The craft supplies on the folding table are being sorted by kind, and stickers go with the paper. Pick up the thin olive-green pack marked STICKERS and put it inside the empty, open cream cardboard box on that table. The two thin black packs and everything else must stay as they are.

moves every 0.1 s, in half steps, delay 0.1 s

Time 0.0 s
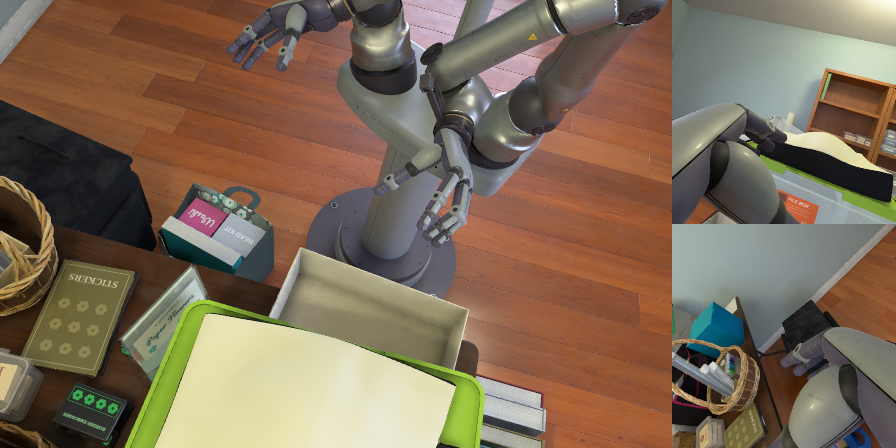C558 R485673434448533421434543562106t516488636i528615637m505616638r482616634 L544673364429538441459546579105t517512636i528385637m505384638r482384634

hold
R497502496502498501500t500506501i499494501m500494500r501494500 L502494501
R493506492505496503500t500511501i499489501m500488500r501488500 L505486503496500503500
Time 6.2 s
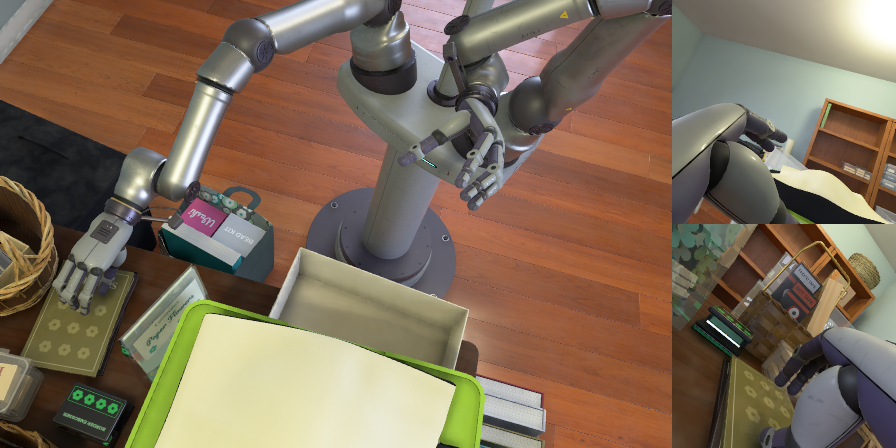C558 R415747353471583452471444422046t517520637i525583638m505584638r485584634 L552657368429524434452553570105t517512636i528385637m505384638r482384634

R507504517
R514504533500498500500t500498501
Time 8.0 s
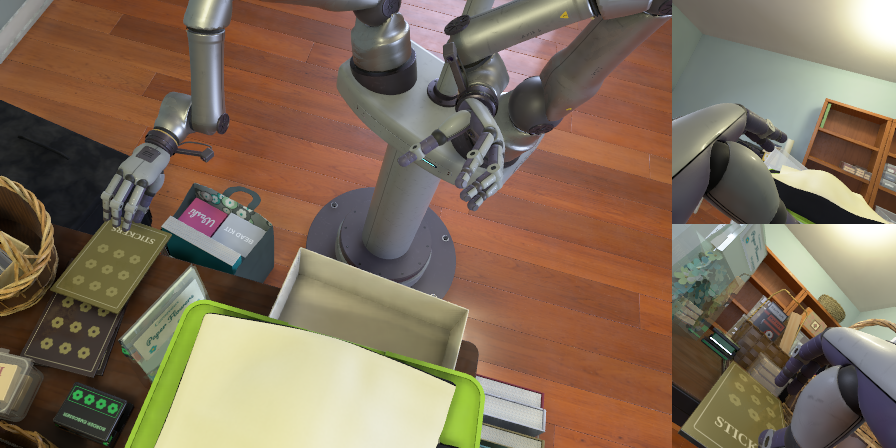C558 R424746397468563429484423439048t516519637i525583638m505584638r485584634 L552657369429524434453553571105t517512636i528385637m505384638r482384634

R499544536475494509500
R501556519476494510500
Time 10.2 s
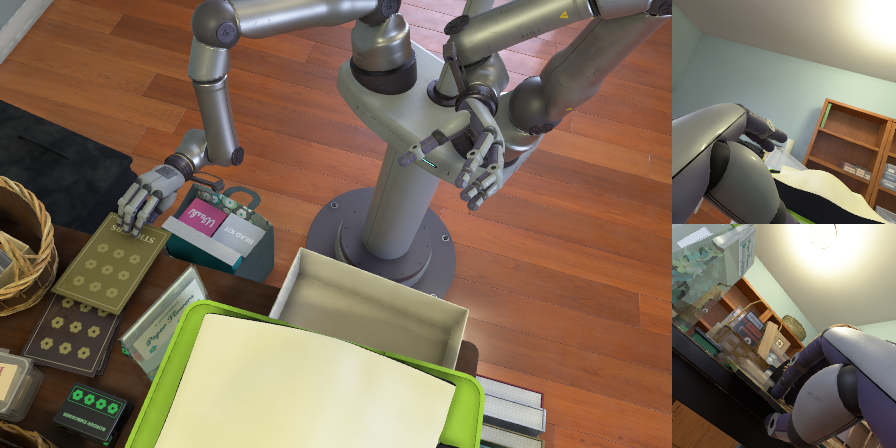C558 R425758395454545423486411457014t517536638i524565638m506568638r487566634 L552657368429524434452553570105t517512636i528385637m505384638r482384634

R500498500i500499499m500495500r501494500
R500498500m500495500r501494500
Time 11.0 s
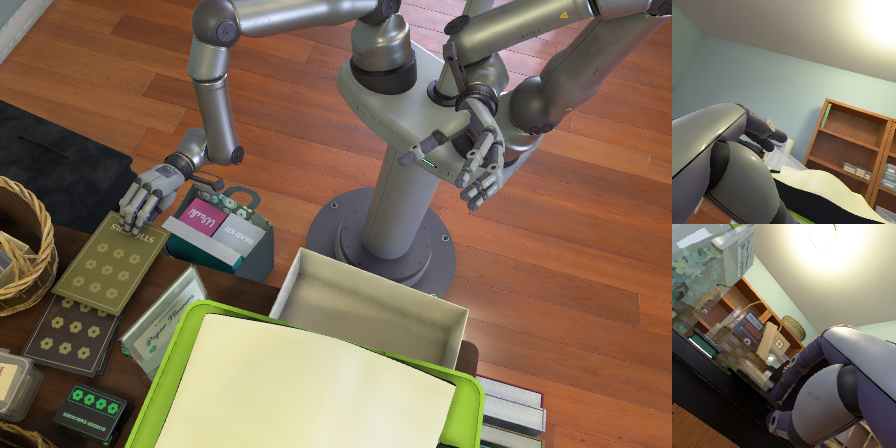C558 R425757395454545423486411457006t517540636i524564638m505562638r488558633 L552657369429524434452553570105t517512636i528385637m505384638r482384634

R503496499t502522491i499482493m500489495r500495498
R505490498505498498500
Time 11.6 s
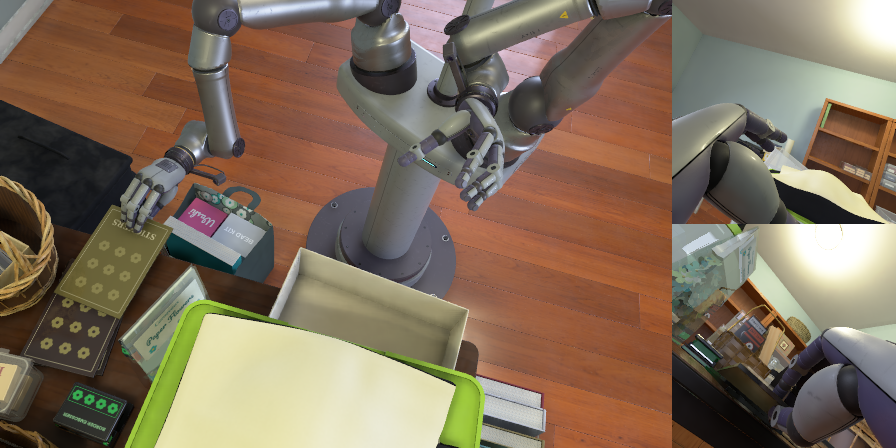C558 R428749395456548424488413452001t517543635i523561637m505560637r488556633 L552657368429524434452553570105t517512636i528385637m505384638r482384634

R518406496512492500500
R514402499510494499500t502523491i499485494m500492497
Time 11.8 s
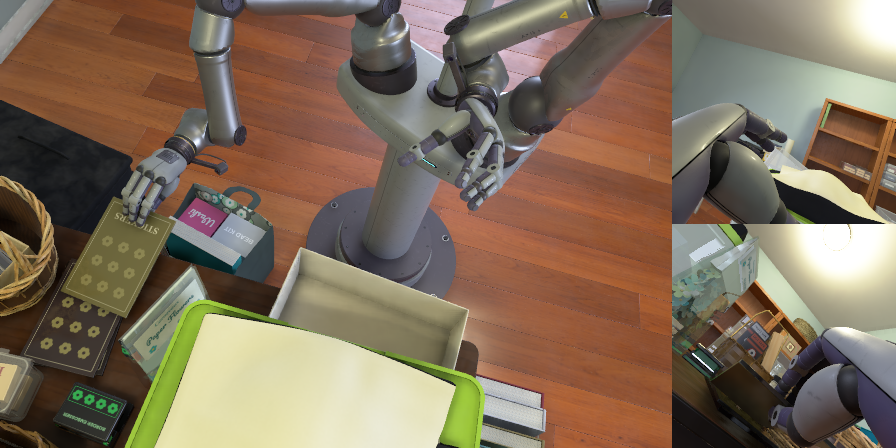C558 R431740394458552425490416447000t517543635i523560637m505559637r488556633 L552657368429524434452553570105t517512636i528385637m506384638r482384634

R510402499
R505410498503498499500
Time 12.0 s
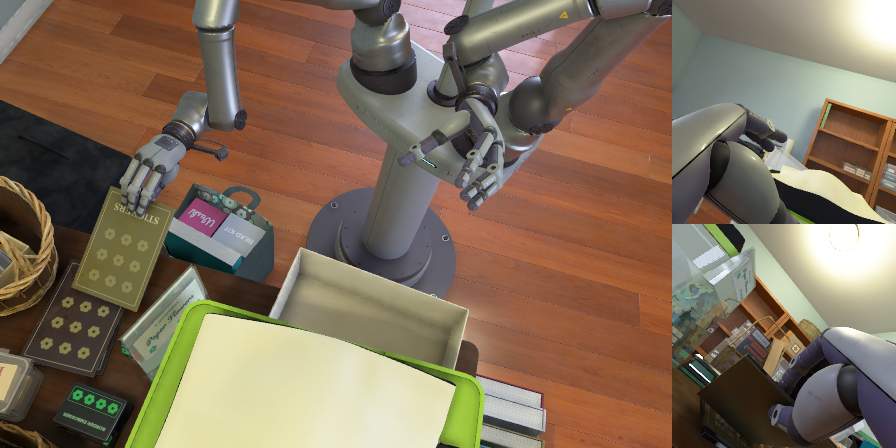C558 R432729394460554426490417445000t518545635i523561637m505559637r488556633 L552657368429524434452553570105t517512636i528385637m506384638r482384634

R503432499t501519492i499482492m500491495r500496498
R500454500500498500500
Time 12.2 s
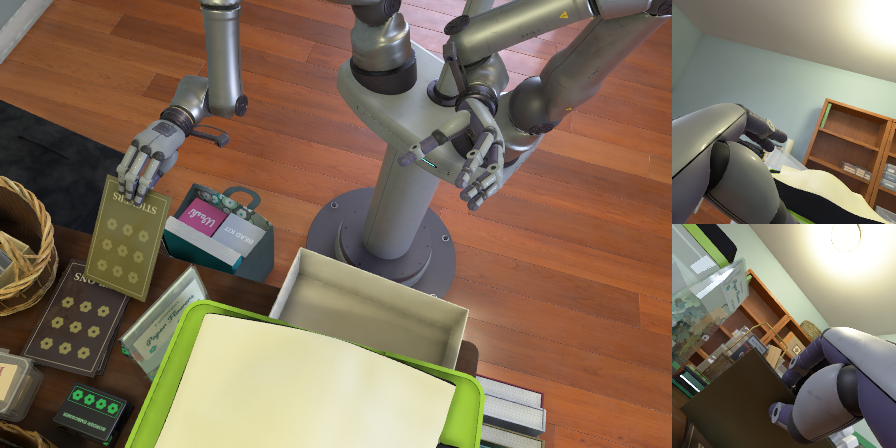C558 R432720394460555426490418444000t518546635i523562638m506559638r488556633 L552657368429524434452553570105t517512636i528385637m505384638r482384634

R500478500
hold
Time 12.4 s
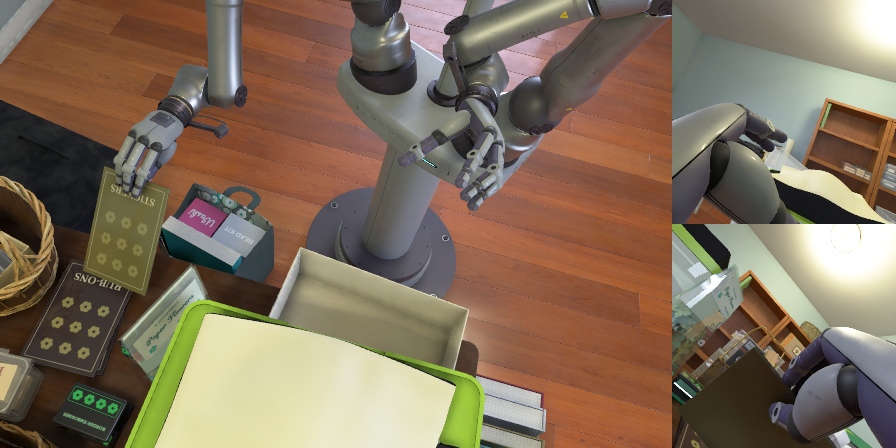C558 R432716394461555426490418444000t518546635i523562638m506559638r488556633 L552657368429524434452553570105t517512636i528385637m505384638r482384634

hold
hold
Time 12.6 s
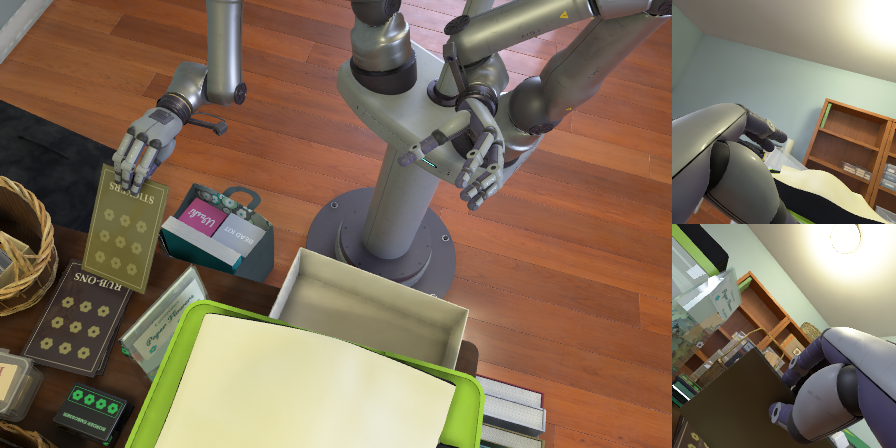C558 R432716394461555426490418444000t518545635i523562638m506559638r488556633 L552657368429524434452553570105t517512636i528385637m505384638r482384634

R505494498503498499500
R515486497507494499500
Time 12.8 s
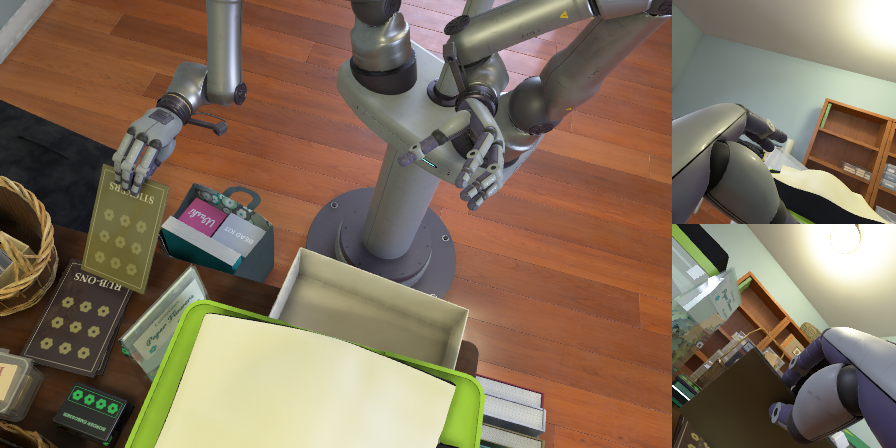C558 R433716394461555426490418444000t518545635i523562638m505559638r488556633 L552657368429525434452553570105t517512636i528385637m506384638r482384634

R530472496511488497500t500518493
R542462491517484493500
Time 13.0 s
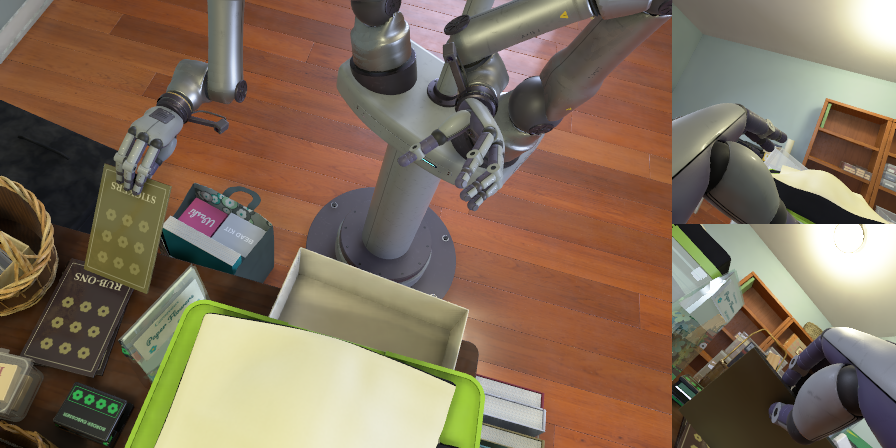C558 R435714393464558427492420441000t518545635i523562638m505559638r488556633 L552657368429524434452553570105t517512636i528385637m505384638r482384634

R557450488521480491500
R568444485523476492500
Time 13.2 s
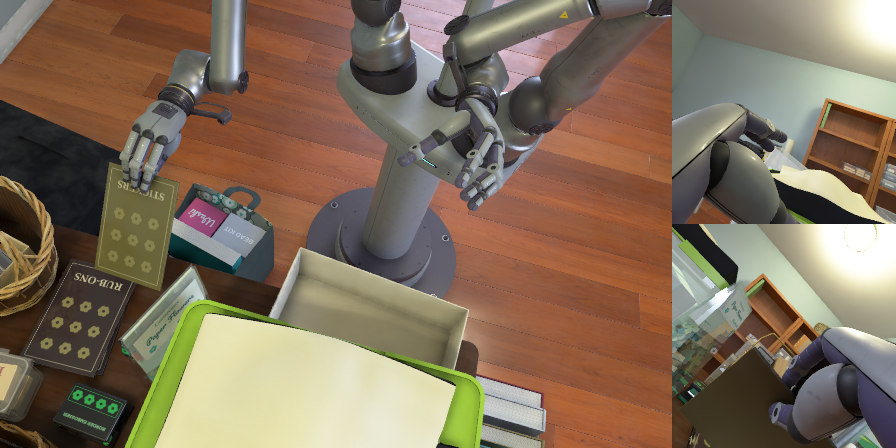C558 R440710392470564429494425435000t518545635i523562638m506559637r488556633 L552657368429524434452553570105t517512636i528385637m505384638r482384634

R575440479524474493500
R578440474522474494500
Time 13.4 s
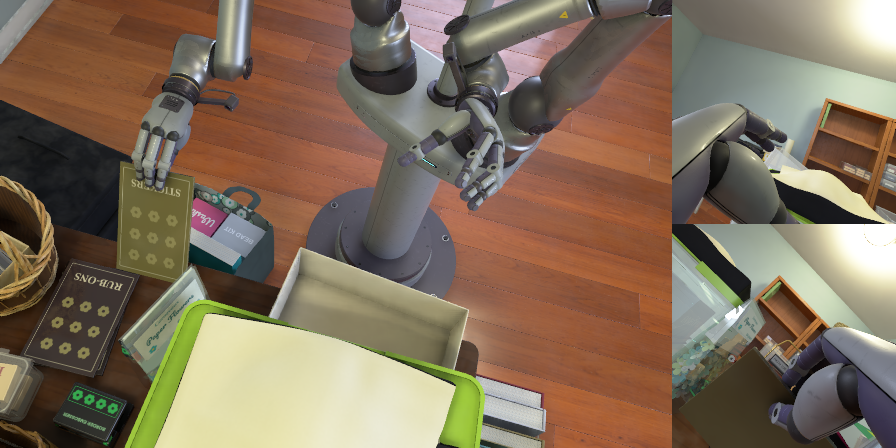C558 R448704390479571433498431428000t518545635i523562638m505559637r488556633 L552657368429524434452553570105t517512636i528385637m506384638r482384634

R580440471518476496500
R583442465515476497500
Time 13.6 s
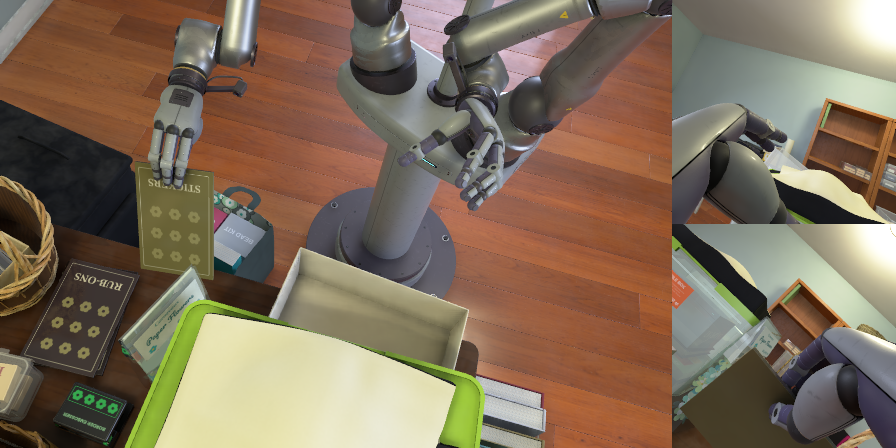C558 R457697387487576437504437423000t518545635i523562638m506559637r488556633 L552657368429525434452553570105t517512636i528385637m505384638r482384634

R585446462513476498500
R583452461512476500500
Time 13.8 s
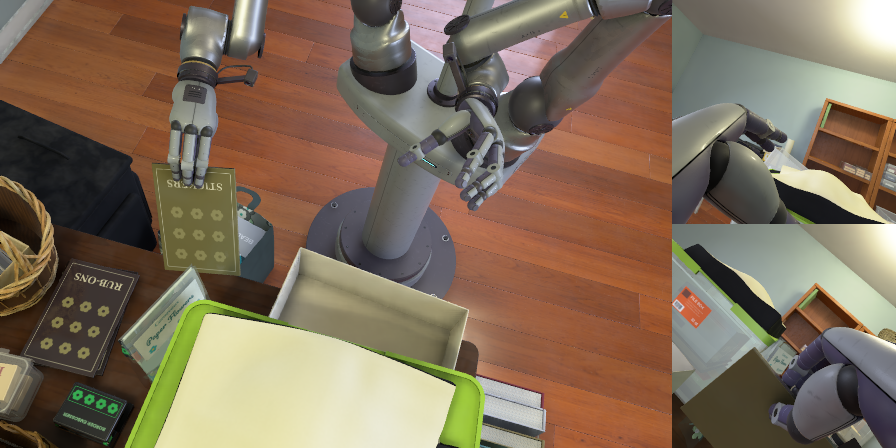C558 R467691383493580441510441420000t518545635i523562638m505559637r488556633 L552657368429525434452553570105t517512636i528385637m506384638r482384634

R587458457508476502500t499518492
R588462452505474503500
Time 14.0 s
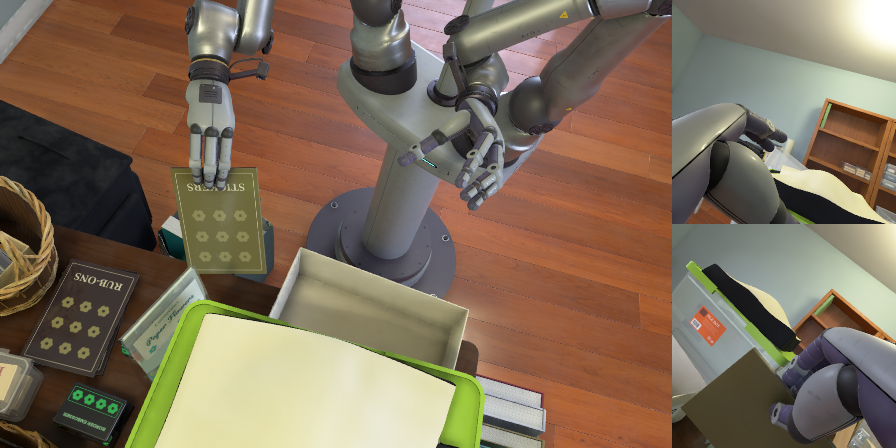C558 R476686379497583444517445418000t518545635i523562638m505559637r488556633 L552657368429525434452553570105t517512636i528385637m505384638r482384634

R590470449505472503500
R586478447504472505500
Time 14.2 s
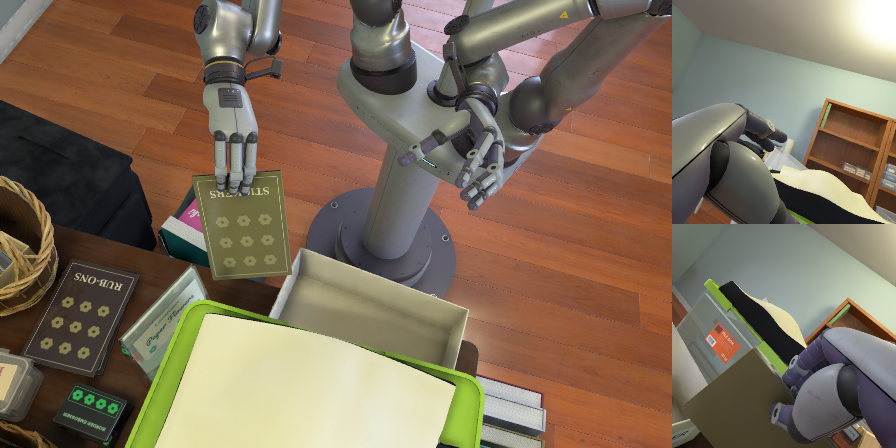C558 R486682374501584446526447419000t518545635i523562638m505559637r488556633 L552657368429525434452553570105t517512636i528385637m506384638r482384634

R587484445503468504500
R585490444501466503500
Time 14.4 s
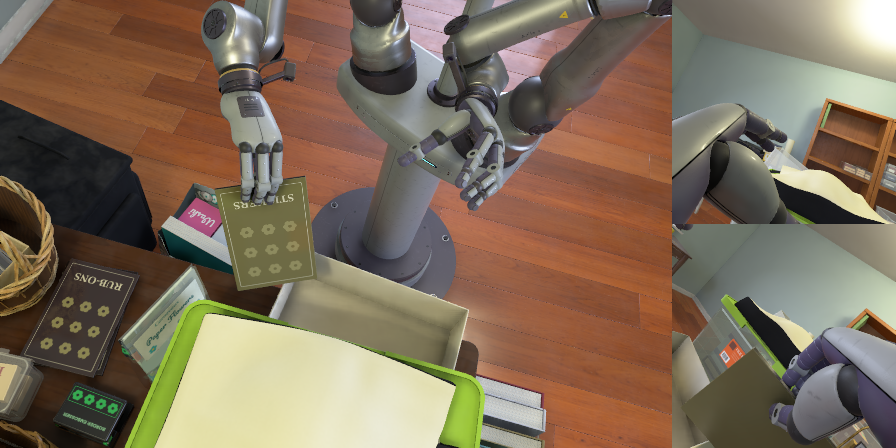C558 R496680368505585448536450421000t518545635i523562638m506559637r488556633 L552657369429525434452553570105t517512636i528385637m505384638r482384634

R581494444498464504500
R578498445498462504500
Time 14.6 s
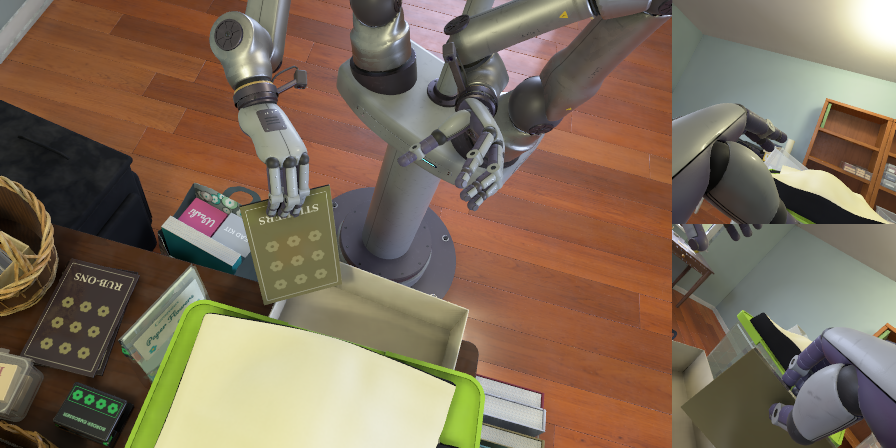C558 R505679362510586449546451426000t518545635i523562638m506559637r488556633 L552657369429525434452553570105t517512636i528385637m505384638r482384634

R573502449497462501500t498517493i498481492
R567504452496462500500
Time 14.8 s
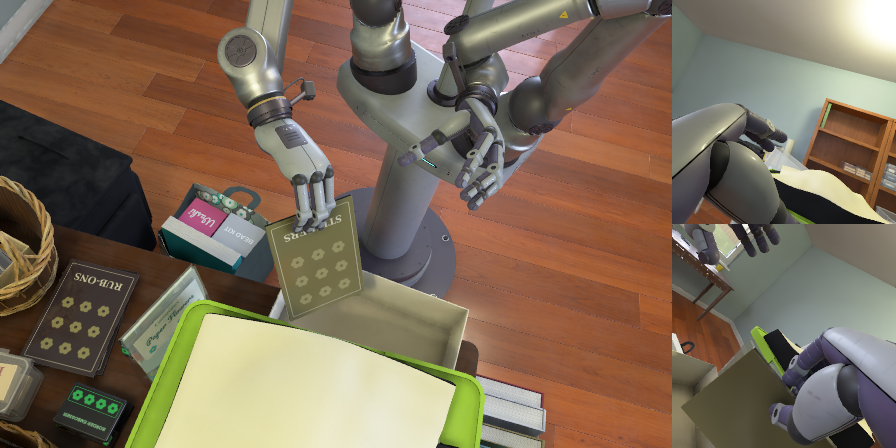C558 R514679356516586451557452434000t518545635i523562638m505559637r488556633 L552657368429525434452553570105t517512636i528385637m506384638r482384634

R561504456496462500500
R558506461494464499500
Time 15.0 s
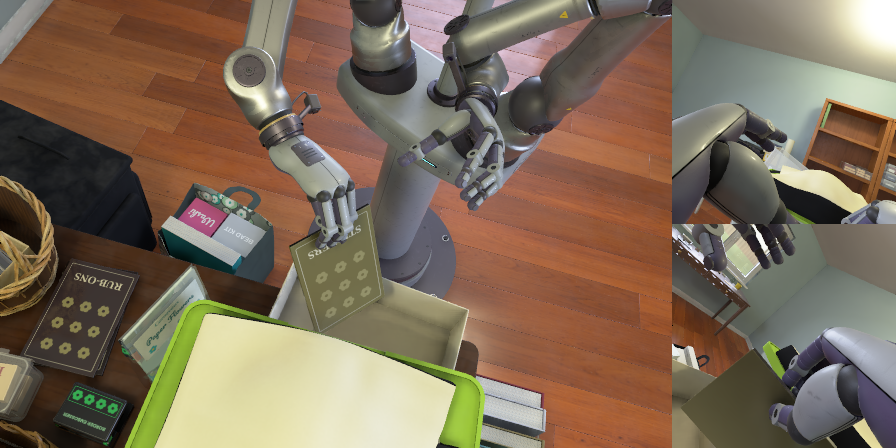C558 R521680351523585453566451444000t517544635i523561638m506559637r488556633 L552657369429525434452553570105t517512636i528385637m505384638r482384634

R554506468492464498500
R552508471493464496500
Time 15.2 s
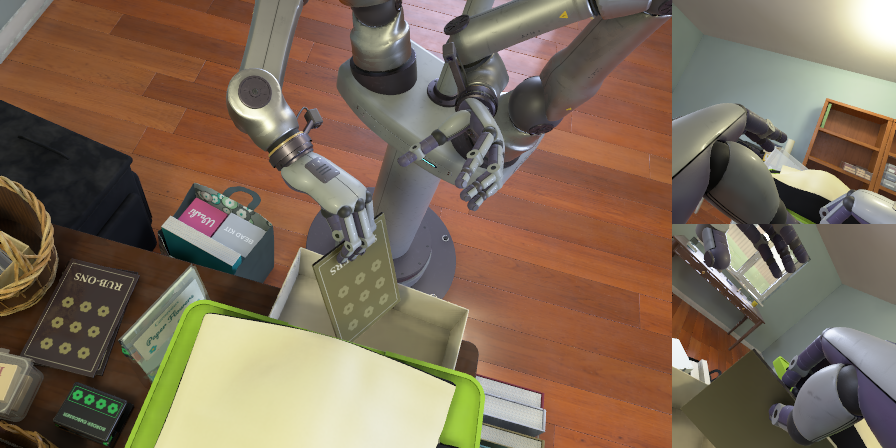C558 R528680347529584454573450454000t517544635i523561638m505559637r488556633 L552657369429525434452553570105t517512636i528385637m505384638r482384634

R549510477491464495500
R548510483488466493500
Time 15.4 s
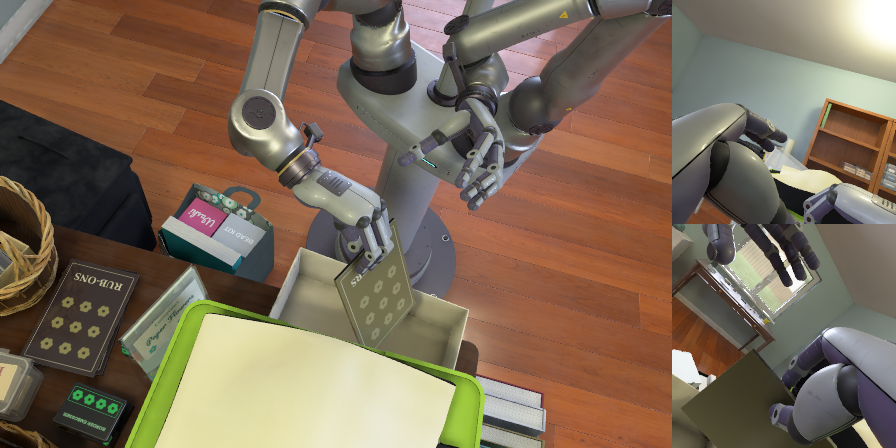C558 R534681344536583457578448466000t517544635i523561638m506558637r488556633 L552657368429525434452553570105t517512636i528385637m506384638r482384634

R543510487488470493500
R538510493489474494500
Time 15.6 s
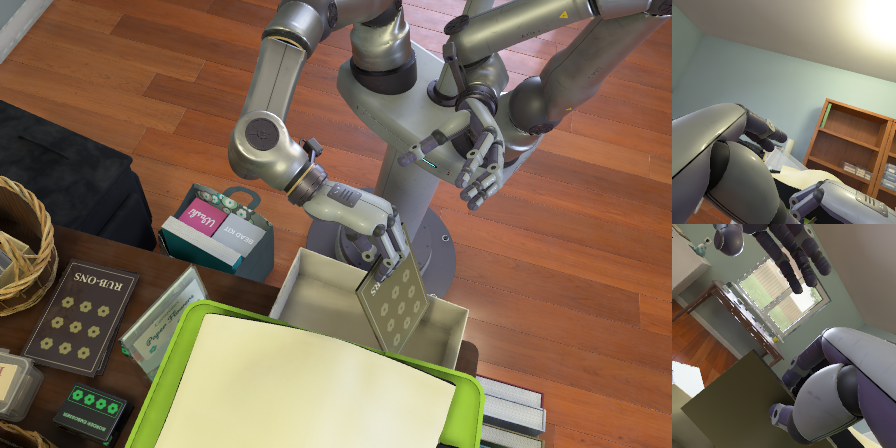C558 R539682343543580458581445478000t517544635i523561638m505558637r488556633 L552657368429525434452553570105t517512636i528385637m505384638r482384634

R527508497493482496500
R516504500495488497500
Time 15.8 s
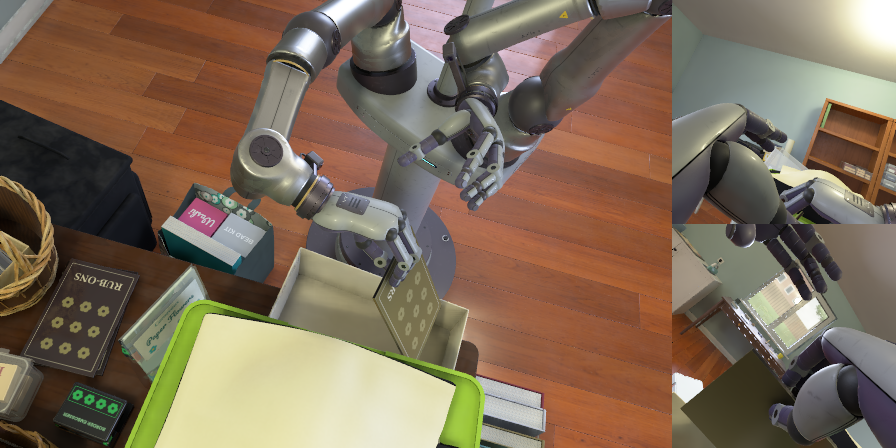C558 R543683342548578459581443488000t517544635i523561638m505558637r488556633 L552657368429525434452553570105t517512636i528385637m505384638r482384634

R509502500
hold
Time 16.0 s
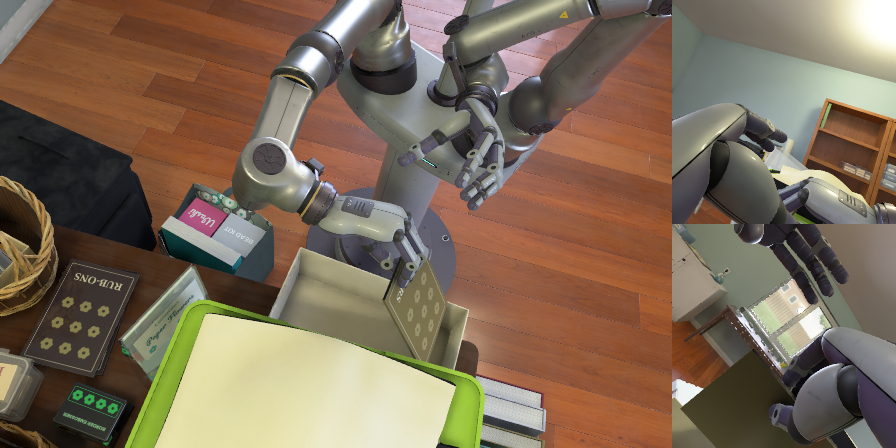C558 R545683342550577460581442492000t517544635i523561638m505558637r488556633 L552657368429525434452553570105t517512636i528385637m506384638r482384634

hold
hold
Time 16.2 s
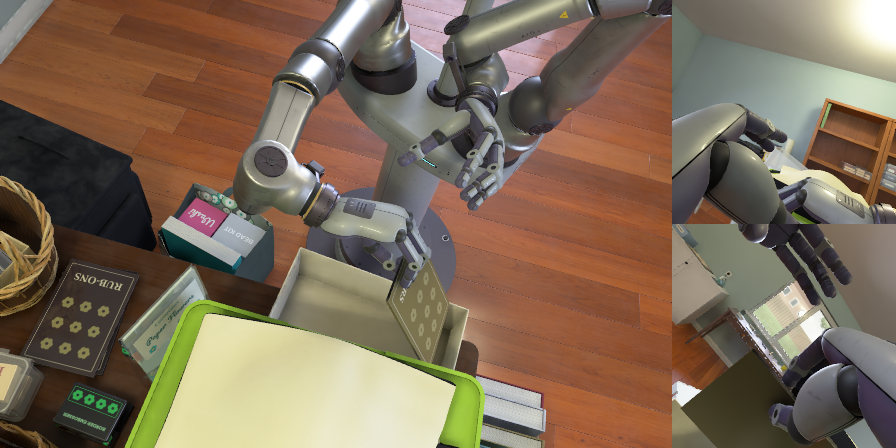C558 R545683342550576460581442492000t517544635i523561638m505558637r488556633 L552657368429524434452553570105t517512636i528385637m505384638r482384634

R499512497501500498500
R500528496
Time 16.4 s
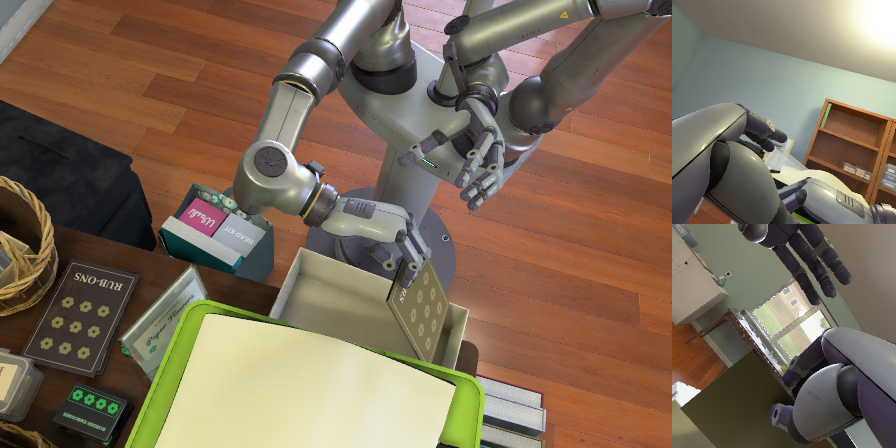C558 R545683342550576460581442492000t517544635i523561638m506558637r488556633 L552657368429524434452553570105t517512636i528385637m506384638r482384634

R505552491501500498500
R506568489503500499500
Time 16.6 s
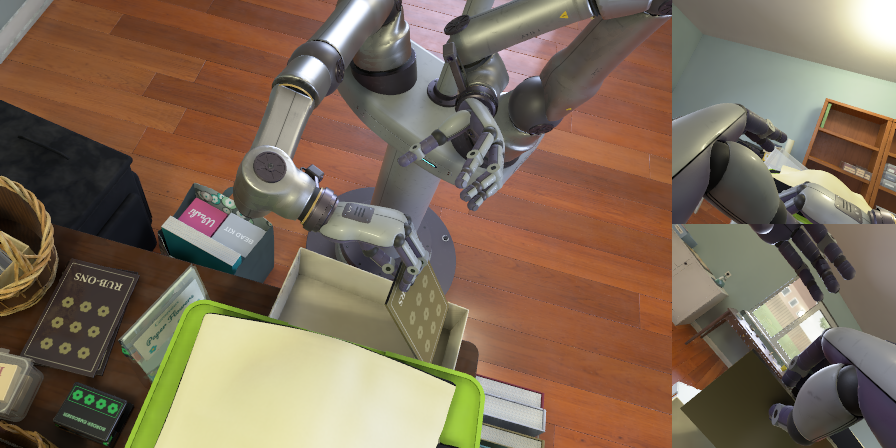C558 R545688341551576460581442491000t517544635i523561638m506558637r488556633 L552657369429524434452553570105t517512636i528385637m505384638r482384634

R506578485
R508580486503502499500
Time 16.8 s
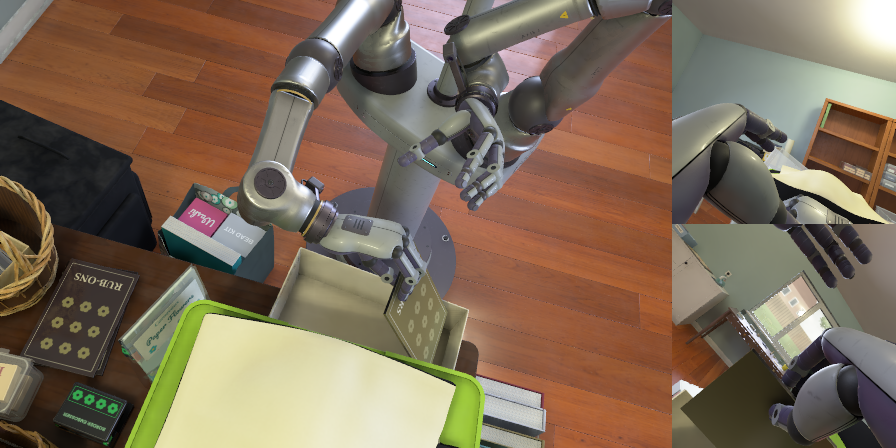C558 R546696340551577461581441491000t517544635i523561638m506558637r488556633 L552657368429524434452553570105t517512636i528385637m506384638r482384634

R509572487504502497500
R509562491
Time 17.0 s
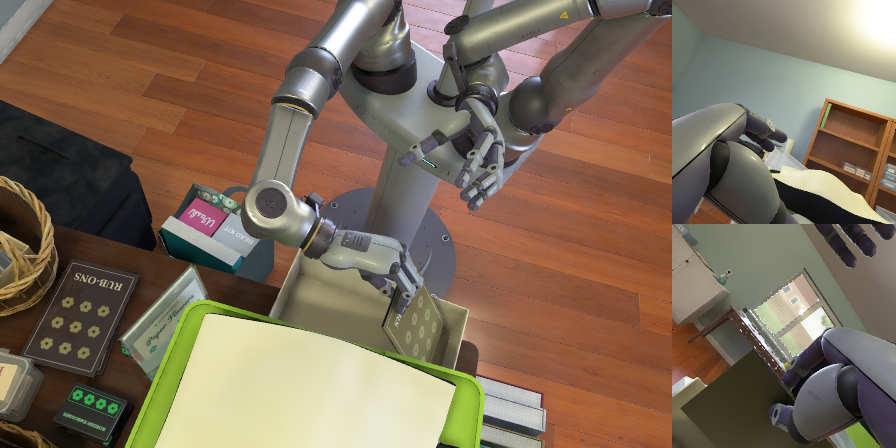C558 R547704339551577462580441489000t517544635i523561638m506558637r488556633 L552657369429524434452553570105t517512636i528385637m505384638r482384634

R511550492t498517493i499482491m500491495
R512538495
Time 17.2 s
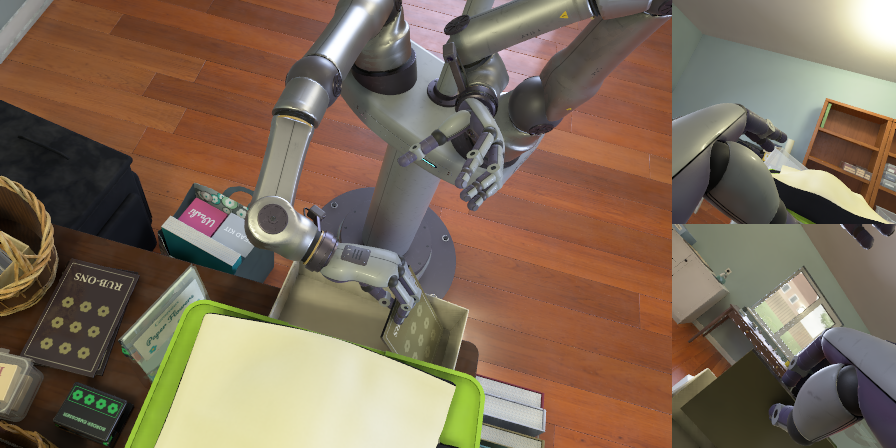C558 R548711338552577462580441489000t517544635i523561638m506558637r488556633 L552657369429524434452553570105t517512636i528385637m506384638r482384634

R509528496
R505518498t498513495i499486494m500494496r500497499
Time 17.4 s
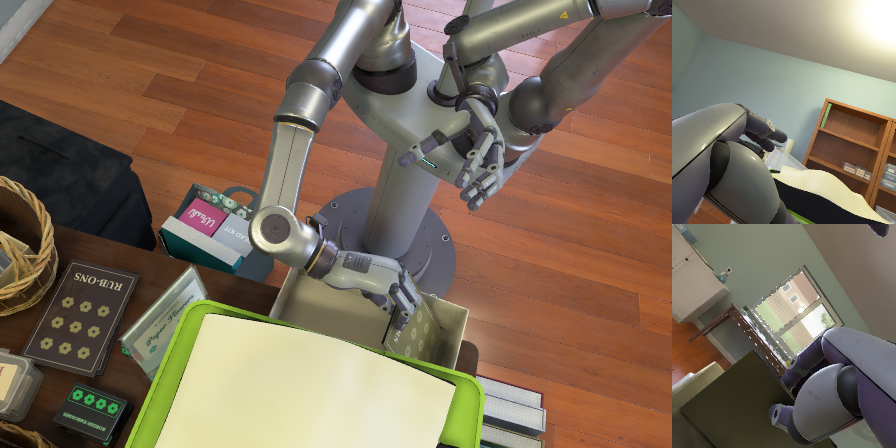C558 R549715337552577462580441489000t517544635i523560637m505558637r488556633 L552657368429524434452553570105t517512636i528385637m505384638r482384634

R503510499t499505499i500496499m500498499r500499500
R500504500502500501500t500499500i500501500m500501500r500501500
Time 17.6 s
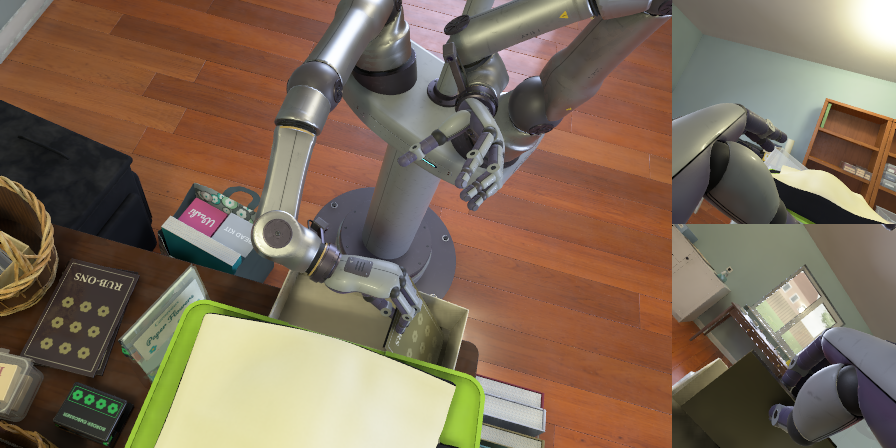C558 R550716337552577462580441489000t517543635i523560637m505558637r488556633 L552657368429524434452553570105t517512636i528385637m505384638r482384634

R493510501505502503500t500499500i500502500m500502500r500502500
R487518502507504504500t500501499i500500499m500500499r500500499
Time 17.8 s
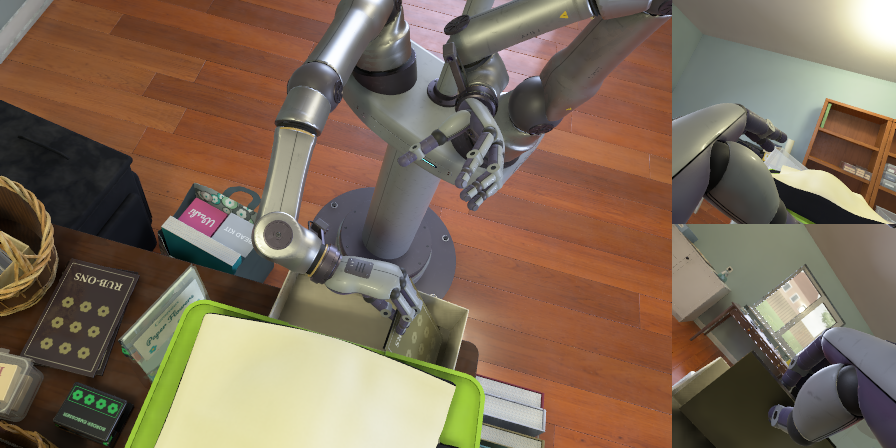C558 R550717337551577463580441488002t517542636i523562638m506559637r488557633 L552657368429524434452553570105t517512636i528385637m506384638r482384634

R480528503507504504500t500501500i500500499m500501500r500501500
R477536504508504507500t500498500i500502500m500502500r500503500
